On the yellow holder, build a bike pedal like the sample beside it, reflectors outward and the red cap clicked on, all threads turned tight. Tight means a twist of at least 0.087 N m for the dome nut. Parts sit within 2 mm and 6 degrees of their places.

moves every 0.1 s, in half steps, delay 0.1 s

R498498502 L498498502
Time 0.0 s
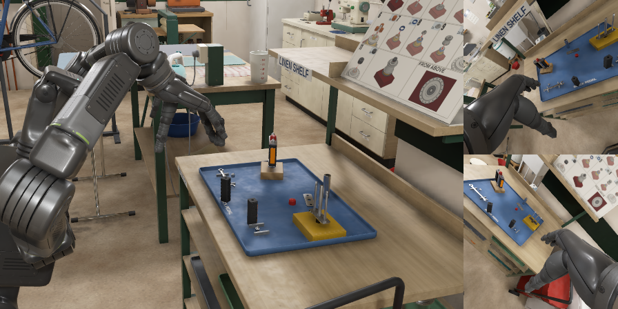C521 R480582483500600500588500547096t515488623i521606624m504606625r487607622l472604602e428580417 L462595583500600500412500453096t515512623i521394624m504394625r487393622l472396602e390578625

R496492500 L496492500
R492480497500500498500e494484498 L494480500500500498500e512500501
R490466497e488466493 L490464497e514492499
R488452497e485448491 L490450497e514480497
R492444499e484436495 L490442497e511470491
R494436500e484430499 L494436500500500498500e511466487
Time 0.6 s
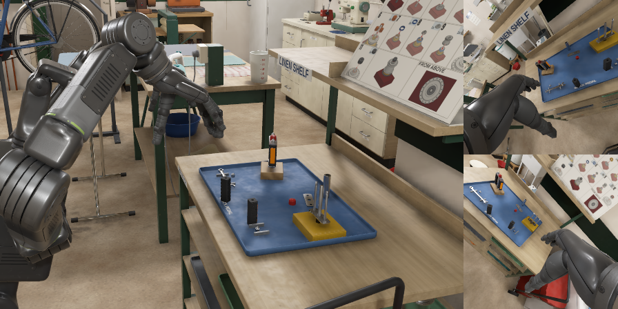C521 R479576483501600500588499547096t515488623i521606624m504606625r487607622l472604602e426575416 L461589582501600500412501453096t515512623i521394624m504394625r487393622l472396602e392576625

R498440502e484432499 L498442502e505466488
R498446502500500498500e486438497 L500450502e503464488
R498452502e486442495 L500454502e501464490
R498452502e486442495 L498452502e499464488
R498450502e488440497 L498452502e499462488
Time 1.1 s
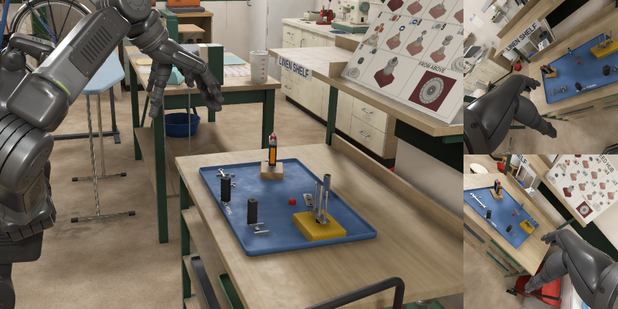C521 R478563482501600500588499547096t515488623i521606624m504606625r487607622l472604602e422559416 L461576582501600500412501453096t515512623i521394624m504394625r487393622l472396602e393567622

R498450502e490442497 L498452502e499462490
R498452502e490442497 L498452502500500500500e499464488
R500454502e490442499 L498454502e501464488
R500456502500500502500e490444499 L498458502e501466490
R500454504e492444499 L500456502e501466490
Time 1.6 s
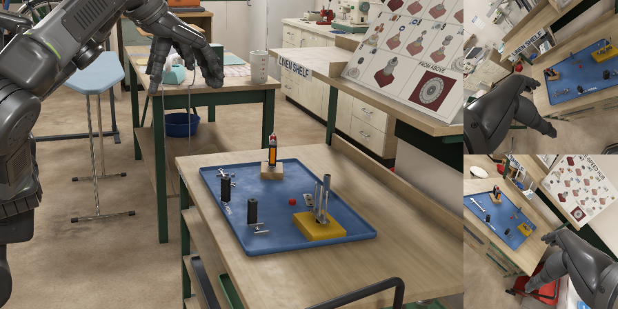C521 R479553482501600500588499547096t515488623i521606624m504606625r487607622l472604602e420545416 L461565582501600500412501453096t515512623i521394624m504394625r487393622l472396602e393558619

R500452504e492444499 L500454504500500502500e503466488
R500454504e494446500 L500456504e505468488
R502458502e494448500 L502458504e507474488
R502464502e496452498 L502466502e509480493
R502476502e498462496 L502478502e510490495
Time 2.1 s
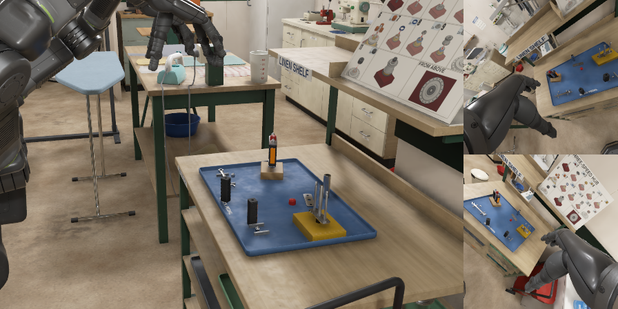C521 R479541483500600500588500547096t515488623i521606624m504606625r487607622l472604602e418532416 L462554582500600500412500453096t515512623i521394624m504394625r487393622l472396602e393551617

R500488504 Le512506497
R500498504
hold
L498496502
R496494500500500500500
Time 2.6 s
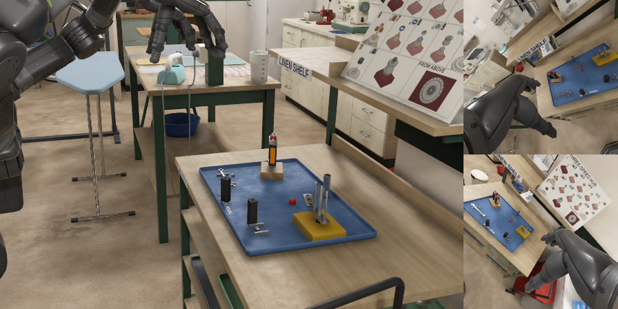C521 R480539483500600500588500547096t515488623i521606624m504606625r487607622l472604602e418527415 L462552583500600500412500453096t515512623i521394624m504394625r487393622l472396602e396551616

hold
R496496502
R496496504502502502500
R493496508508504505500 L498498502
R491496511518506507500
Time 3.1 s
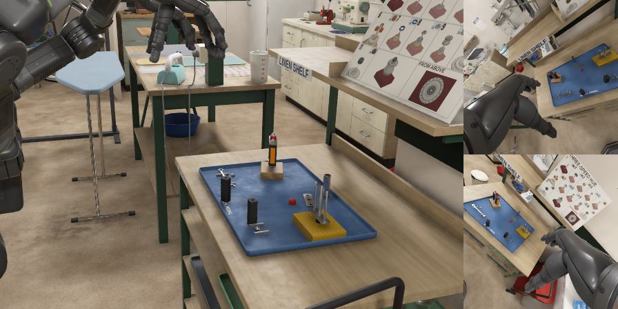C521 R480539483499600501589500546096t515488623i521606624m504606625r487607622l472604602e418527415 L462552583500600500412500453096t515512623i521394624m504394625r487393622l472396602e396551616

R489496515525506510500
R487496517533510514500e497516482
R482492521539512519500e493518479
R478488524546514523500e494520477
R476480528552516530500e498528474
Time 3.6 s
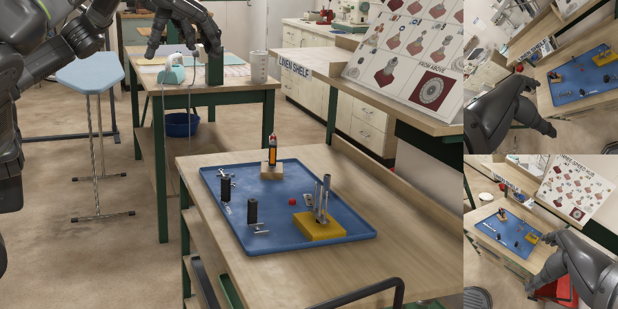C521 R477538488489596526592500539096t515488623i521606624m504606625r487607622l472604602e418530412 L462552583500600500412500453096t515512623i521394624m504394625r487393622l472396602e396551616

R474474530560518536500e500534472
R474466530565518543500e500538470
R472458526571518551500e500542468
R472448522574518559500e502546468
R473438516577516570500e504550470
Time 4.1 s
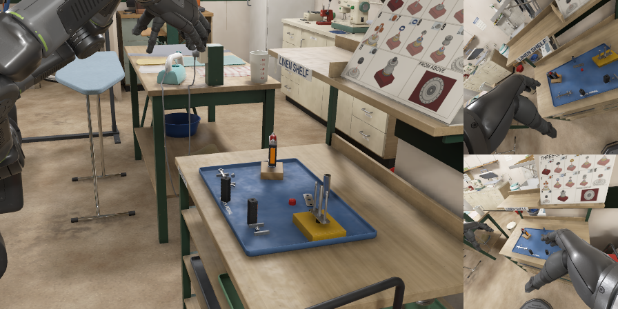C521 R470530496469562572595514529096t515488623i521606624m504606625r487607622l472604602e417538406 L462552583500600500412500453096t515512623i521394624m504394625r487393622l472396602e395551616

R477430510579514578500e506554470
R484422499580510586500e508558473
R491420487579504596500e510562473
R500420476581498606500e516566477
R509420465580490612500e518568479
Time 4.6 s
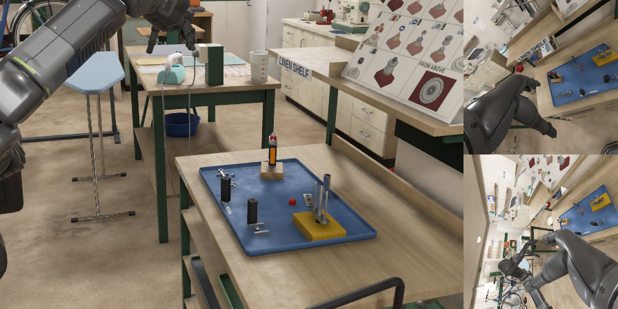C521 R466509497461479590573553543096t515488623i521606624m504606625r487607622l472604602e419550399 L462552583500600500412500453096t515512623i521394624m504394625r487393622l472396602e395551616

R521428457580482618500e521570483
R534436450581472626500e525570490
R550452447581462632500e529572494
R566470449580454640500e530572498
R584492454582448646500e534566504
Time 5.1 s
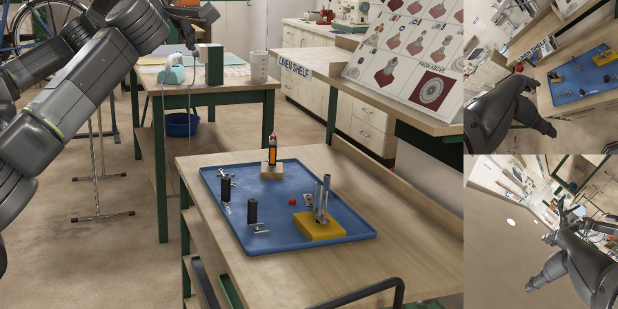C521 R476492484511412546499547588096t515488623i521606624m504606625r487607622l472604602e424566396 L462552583500600500412500453096t515512623i521394624m504394625r487393622l472396602e395551616

R592520471578448646500e533560508
R595548489568456637500e533550510
R588570506555466626500
R575588521542474615500
R558602532528480608500e521522510
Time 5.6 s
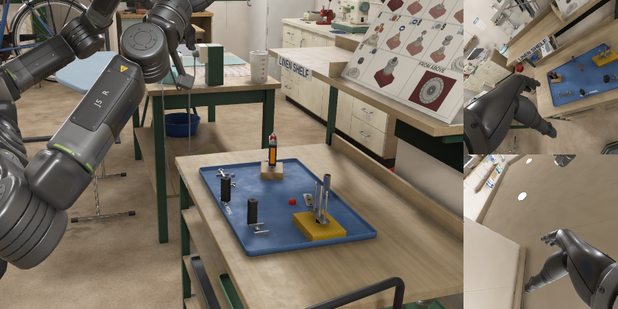C521 R501503478586454521459461582096t515488623i521606624m504606625r487607622l472604602e431579397 L462552583500600500412500453096t515512623i521394624m504394625r487393622l472396602e395551616

R539616539519484602500e521520510
R519626543509488597500e519516509
R501632544501490594500e516512507
R483632543496490590500
R467634542490490585500
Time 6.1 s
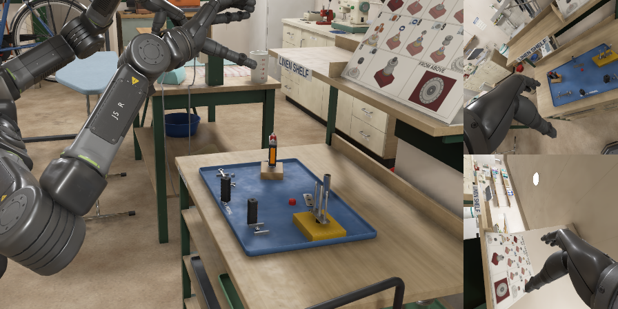C521 R508535487591528530498432573096t515488623i521606624m504606625r487607622l472604602e436584400 L462552583500600500412500453096t515512623i521394624m504394625r487393622l472396602e395551616

R455630537486490579500
R448626532483490575500
R442618526479492571500
R440612520475492564500
R443602514474492558500
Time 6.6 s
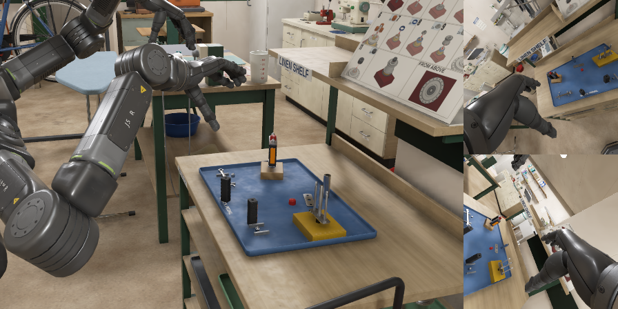C521 R496568495554579528530451582096t515488623i521606624m504606625r487607622l472604602e440586403 L462552583500600500412500453096t515512623i521394624m504394625r487393622l472396602e395551616

R445594508474492552500
R450582504475494546500
R454570501477494540500
R458558499477494534500
R462548497480494529500
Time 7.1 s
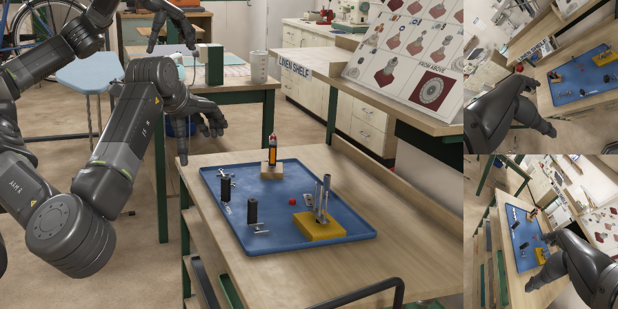C521 R482590496517598512539482590096t515488623i521606624m504606625r487607622l472604602e445590407 L462552583500600500412500453096t515512623i521394624m504394625r487393622l472396602e395551616

R468538498484496523500
R476528498487498517500e511516511
R482520499491498511500
R488510499493498508500
hold
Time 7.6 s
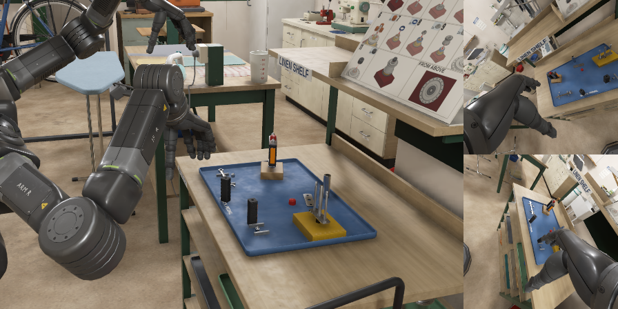C521 R476598494501600501538499593096t515488623i521606624m504606625r487607622l472604602e447593410 L462552583500600500412500453096t515512623i521394624m504394625r487393622l472396602e396551616

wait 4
R496496502
hold
hold
R496496502
hold
hold
hold
B506504497
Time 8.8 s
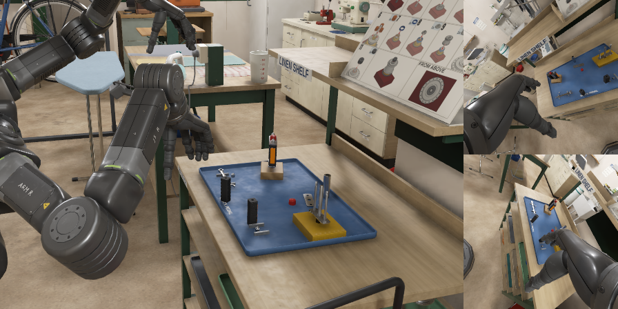C521 R475598495500600500537500593096t515488623i521606624m504606625r487607622l472604602e448593411 L462552583500600500412500453096t515512623i521394624m504394625r487393622l472396602e395551616

B515510491
B527518483
L505504514498500502500 B538525477
B547531472
B552534469
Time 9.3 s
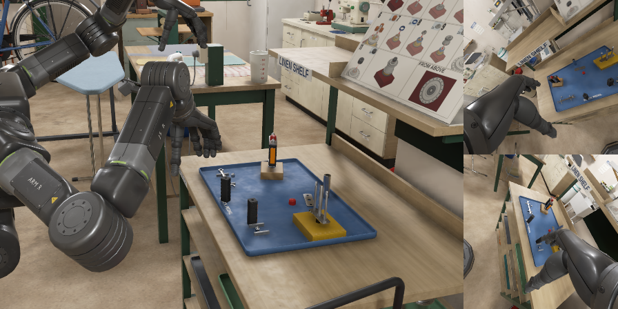C521 R481598501500600500542500591096t515488623i521606624m504606625r487607622l472604602e450593418 L472552589500600500409500458096t515512623i521394624m504394625r487393622l472396602e405551625

B556536467
B556536467
B554534468
B549531471
B542527475
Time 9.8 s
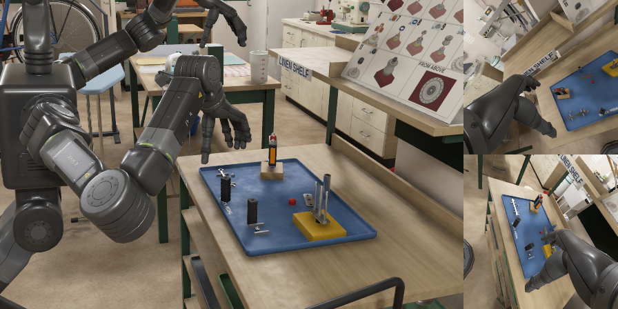C521 R496598516500600500552500585096t515488623i521606624m504606625r487607622l472604602e455593436 L498552605499600500405499469096t515512623i521394624m504394625r487393622l472396602e435551646

B532521480
B522515486
B511507493
hold
hold
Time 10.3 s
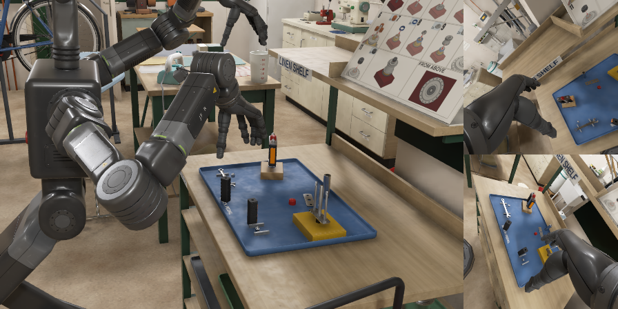C521 R504598522500600500557501582096t515488623i521606624m504606625r487607622l472604602e458592445 L510552611499600500404499474096t515512623i521394624m504394625r487393622l472396602e452550657

hold
hold
hold
hold
hold
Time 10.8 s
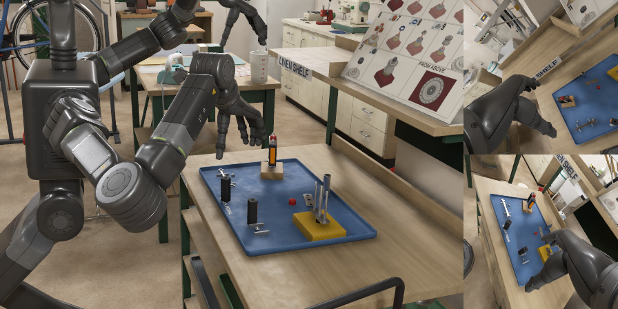C521 R503598521500600500557500582096t515488623i521606624m504606625r487607622l472604602e459593446 L510552610500600500404500474096t515512623i521394624m504394625r487393622l472396602e452551657

hold
hold
Ri499500500m500496500 L498498502
Ri498500500m500476497r500484501l500495502
Ri496500500m501449480r500456492l502471507
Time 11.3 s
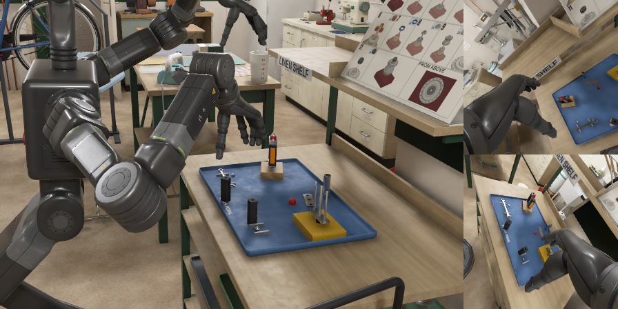C521 R503598521500600500557500582096t515488623i521606624m504604625r487606622l472604602e458593446 L510552610500600500404500474096t515512623i521394624m504394625r487393622l472396602e452551657

Ri495500500m502444456r502437465l506442492
Rm502464456r503451448l507441464 L496498502
Rm501486472r502477456l505465455
Rl501491468
Rm500499495r500500495l500501486
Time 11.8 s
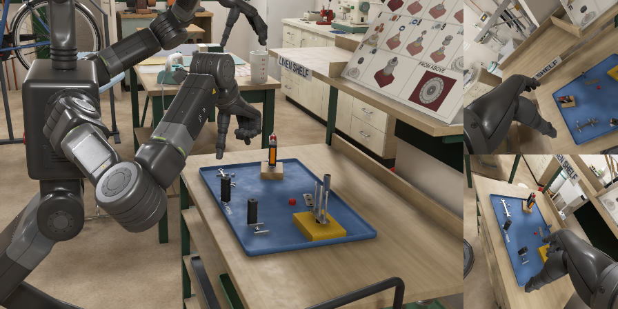C521 R503598521500600500557500582071t515488623i515604624m506544579r490540572l479538569e458593446 L510552610500600500404500474096t515512623i521394624m504394625r487393622l472396602e452551657

R498500504t500501500i500498500r500500496l501500494
R503512510500488500500t500507501i500493501
R511532519500474500500t500512501i500488500
R520558532500456500500t500515501i500492499l500500499
R527576540500442500500t500513500
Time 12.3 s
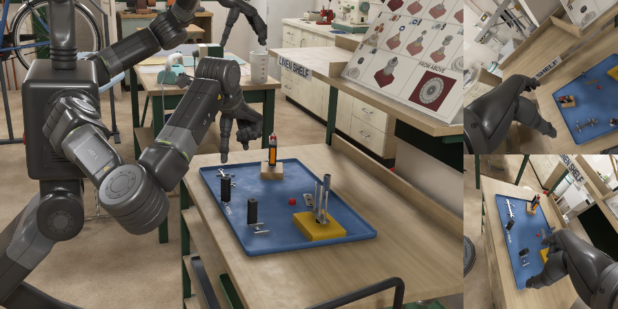C521 R505602523500600500548500588056t515497624i515592627m506544575r490540567l479539560e459594447 L510552610500600500404500474096t515512623i521394624m504394625r487393622l472396602e452551657

R531590548500432500500t500513500i500494499
R532596550500426500500t500514500i500489500
R530594550500428498500t500513500i500486500
R529586544500434498500t500511500i500487500
R520572533500450498500t500508499i500490499m500500499r500501499l500500499
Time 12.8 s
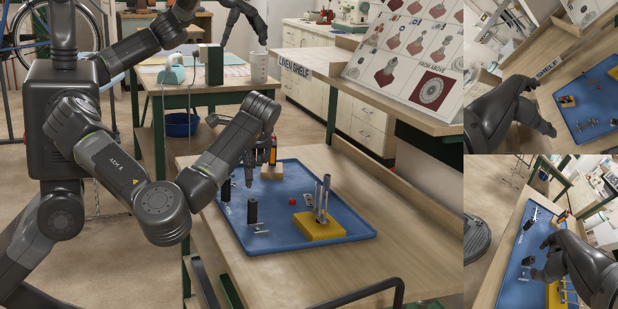C521 R513624534499600500494500600029t515517624i515578625m506544575r490540566l479539560e470608459 L510552610500600500404500474096t515512623i521394624m504394625r487393622l472396602e452551657

R513556521500468498500t500497500i499500500r500501500l501500500
R503534508500486498500t499500500i500499500
Rt501512498i501486498m500500499r500500499l500500499
Rt500500501i500500501m500500501r500499500l499500500
Rt500506499i500495499m500500501r500500499l500501500
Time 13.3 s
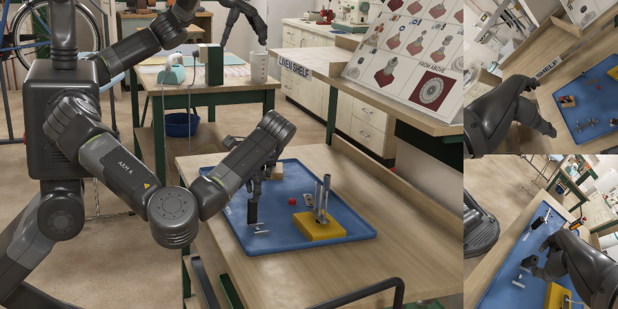C521 R515634537500600500474500597015t515525624i516567624m506543573r490540566l479539559e473614466 L510552610500600500404500474096t515512623i521394624m504394625r487393622l472396602e452551657

Rt499495501i499507501m500500501r500500501l500500501
Rt500498500
hold
Ri500501500
Rt500499500
R498500502500496500500
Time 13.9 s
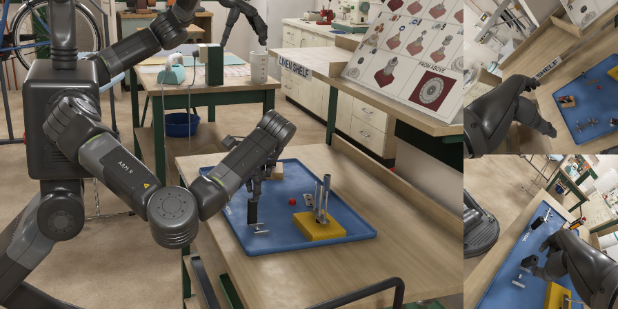C521 R515634537500600500475500597021t515522624i515572625m506543574r490540566l478539560e473614466 L510552610500600500404500474096t515512623i521394624m504394625r487393622l472396602e452551657

R500506504500486500500
R500514504500480500500
R500522504500482500500
R498526502
R498528502
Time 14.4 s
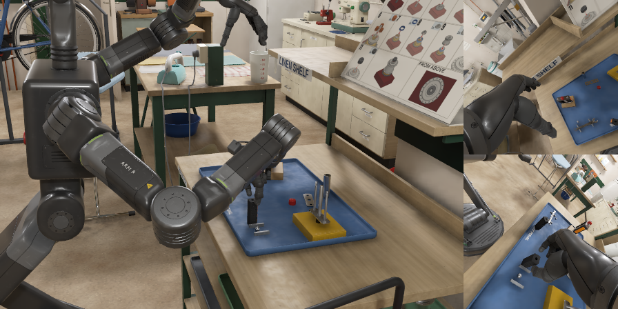C521 R516637538500600500464500593021t515521624i515572625m506543574r490540566l478539560e474615468 L510552610500600500404500474096t515512623i521394624m504394625r487393622l472396602e452551657

R496522500
R498512502
hold
R498498502
hold
Rt500501500i500499500
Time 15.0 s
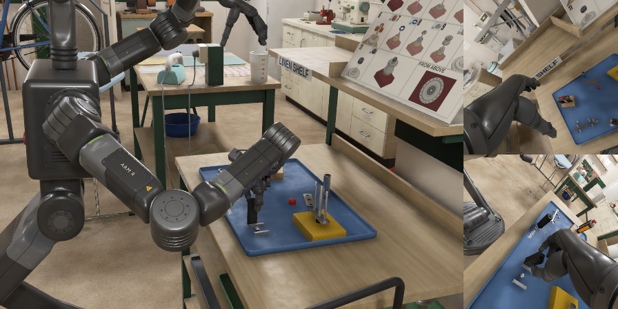C521 R516641538500600500464500593021t515521624i515572625m506543574r490540566l478539560e474616468 L510552610500600500404500474096t515512623i521394624m504394625r487393622l472396602e452551657

Rt500505500i500496500
hold
Ri500496500
Rt500504500i500496500
Ri500496500
Rt500504500i500496500
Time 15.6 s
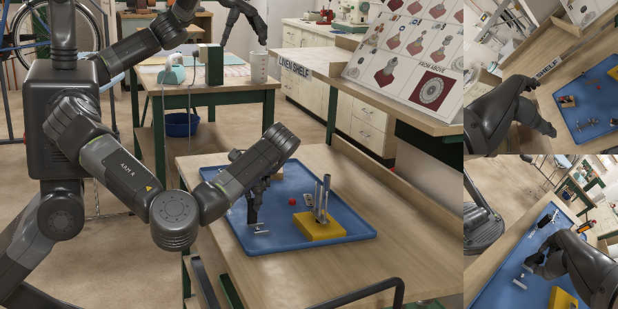C521 R516641538500600500464500593014t515527624i516568625m506543574r490540566l478539560e473616468 L510552610500600500404500474096t515512623i521394624m504394625r487393622l472396602e452551657

Rt500504500i500496500
Rt500504500i500496500
Rt500501499i500498499
Rt501509497i501490497m500500498r500500498l501500498
Rt501517494i502483494m500500497r500500497
Rt502521493i503480493m500500497l501501497
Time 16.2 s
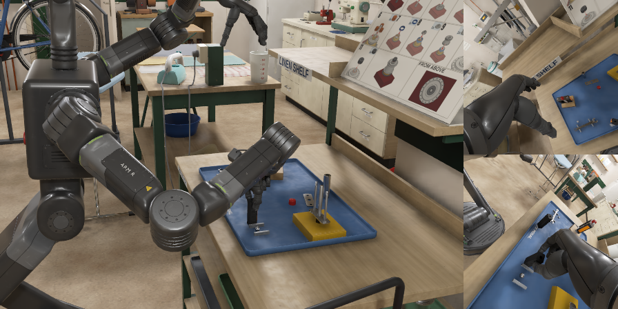C521 R516641538500600500464500593009t515530624i516563625m506543574r490540566l478539560e473616468 L510552610500600500404500474096t515512623i521394624m504394625r487393622l472396602e452551657

Rm500500497r500500497
Rm500500497r500500497l501500497
Rm500500497r500500497l500500498
Rm500500497r500500497l500500498
Rm500500497r500500497l500500498
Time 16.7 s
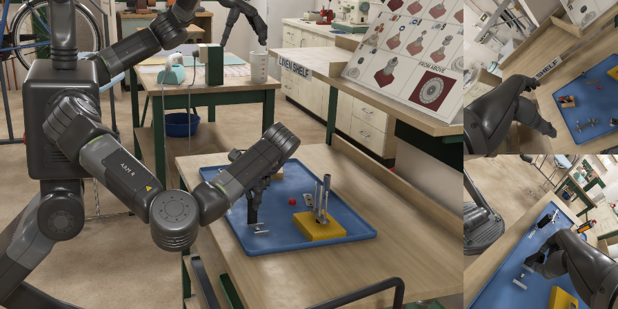C521 R516641538500600500464500593007t515531624i515562625m506544569r490540561l479540555e473616468 L510552610500600500404500474096t515512623i521394624m504394625r487393622l472396602e452551657

R498496502
R500482502m500500497r500501497l500501498
R502466500500504500500
R523446494500528500500m500500497l500501498
R547434483500554500500
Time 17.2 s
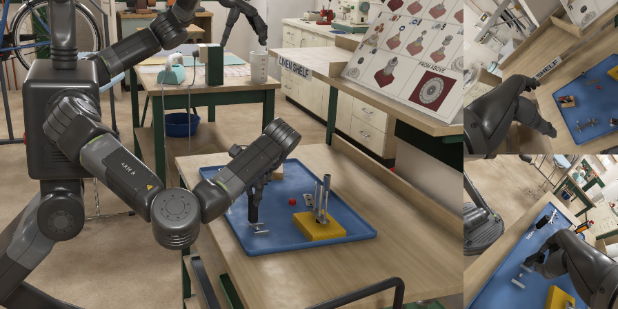C521 R516638538500600500466500594007t515531624i515562625m506544565r490541557l478541552e474616468 L510552610500600500404500474096t515512623i521394624m504394625r487393622l472396602e452551657

R570422477500578500500m500501498r500501499l500501499
R578418474500588500500
R582422474500594500500
R582428474500596498500r499502499
R584436474500596498500
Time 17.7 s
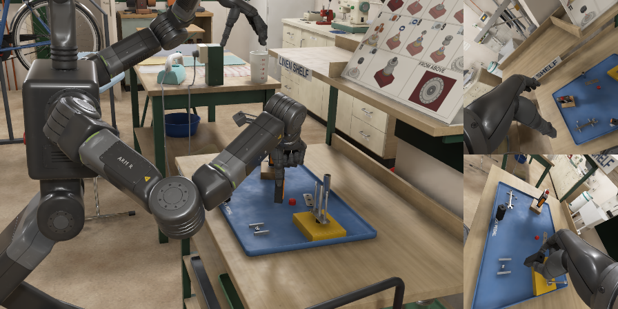C521 R534621532499600500531500595007t515531624i515562625m506545563r490542556l478542551e475608465 L510552610500600500404500474096t515512623i521394624m504394625r487393622l472396602e452551657

R586440472500596498500
R586446472500594500500
R584454474498592500500
R568474479498576498500
R547496487498556498500e515486519
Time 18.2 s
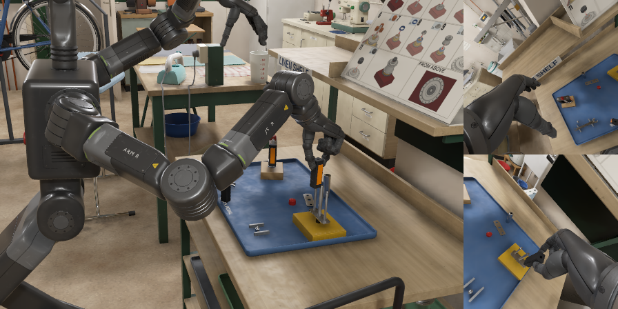C521 R554608525499600501589500546007t515531624i515562625m506545563r490543556l478542551e481600470 L510552610500600500404500474096t515512623i521394624m504394625r487393622l472396602e452551657

R523508494498530498500
hold
R498502500500502500500
hold
hold
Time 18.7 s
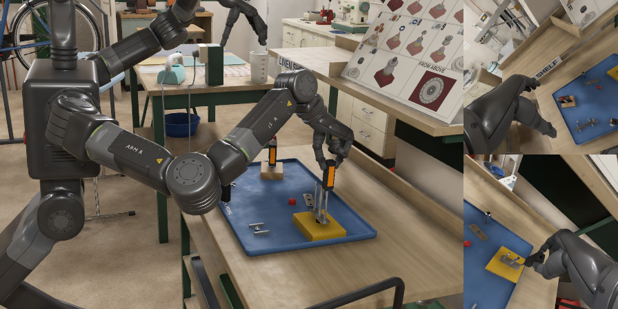C521 R559609523500600501596500529007t515531624i515562625m506545563r490543556l478542551e483599472 L510552610500600500404500474096t515512623i521394624m504394625r487393622l472396602e452551657

R498496502
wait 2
R496500502500500498500
R494504502500500496500
R494508500
R496506502
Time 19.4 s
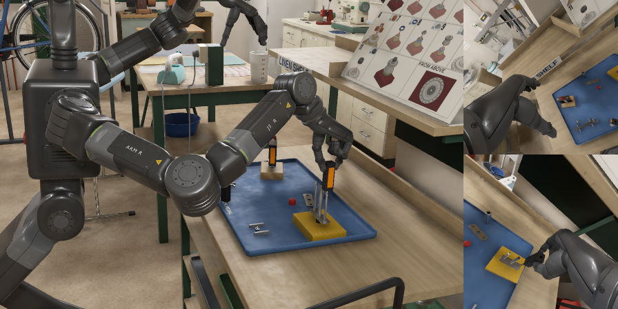C521 R559610523501600501596498529007t515531624i515562625m506545563r490543556l478542551e482599471 L510552610500600500404500474096t515512623i521394624m504394625r487393622l472396602e452551657

R498504502
R498504502
R498506502
R498506502
hold
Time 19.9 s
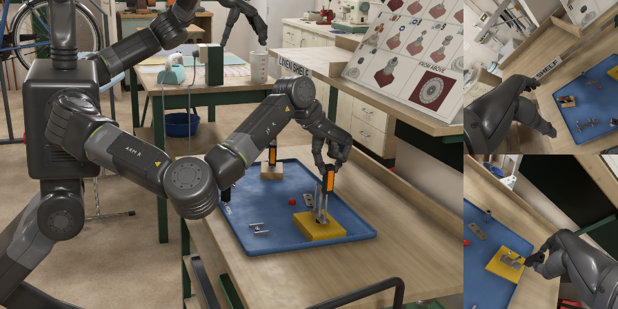C521 R559612523502600501596498529007t515531624i515562625m506545563r490543556l478542551e482600471 L510552610500600500404500474096t515512623i521394624m504394625r487393622l472396602e452551657

hold
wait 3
R496518500
R496540500
R498560500
R498562502500502500500
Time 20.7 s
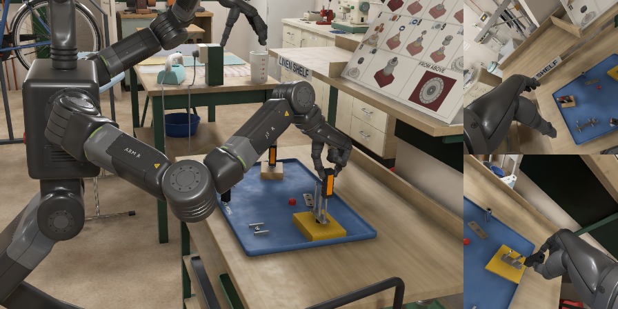C521 R559616523502600501596498529007t515531624i515562625m506545563r490543556l478542551e481602470 L510552610500600500404500474096t515512623i521394624m504394625r487393622l472396602e452551657

R498558502
R496548502
R498534502
R498522502
R498510502
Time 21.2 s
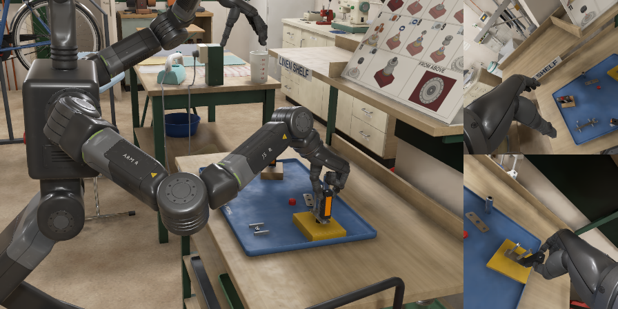C521 R559629523502600501596498528007t515531624i515562625m506545563r490543556l478542551e478608468 L510552610500600500404500474096t515512623i521394624m504394625r487393622l472396602e452551657

hold
hold
R498498500t501515495i503486495
Rt500505499i501495499
Rt500499500i500501500
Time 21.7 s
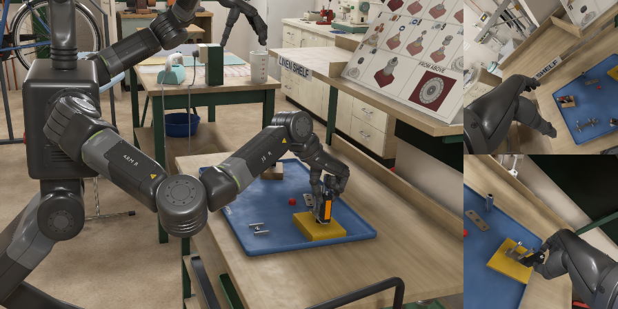C521 R559631523502600501596498528007t515531624i516562625m506545563r490543556l478542551e477609468 L510552610500600500404500474096t515512623i521394624m504394625r487393622l472396602e452551657

Rt500498500i499501500
Rt500498500i499501500
Rt500498500i500502500
Rt500495500i500505500m500500502r500499501l500499501
Rt500495500i500506500r500499502l500500503
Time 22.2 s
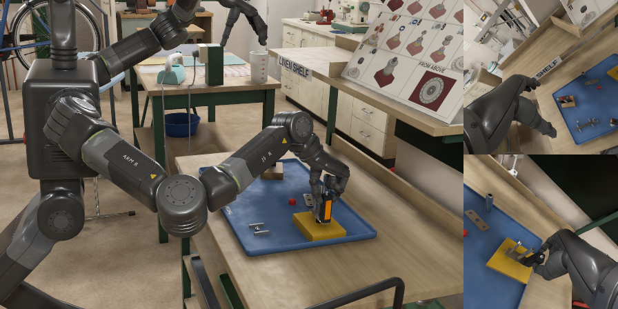C521 R559631523502600501596498528012t515528624i515565625m506545563r490543556l478542551e477609468 L510552610500600500404500474096t515512623i521394624m504394625r487393622l472396602e452551657

Rm500498507r500498506l500499503
Rm500498508r500499504l501498506
Rm500499508r501497504
R498496502m500500503r500498503l500500503
R498492502m500500502r500499503l500500502
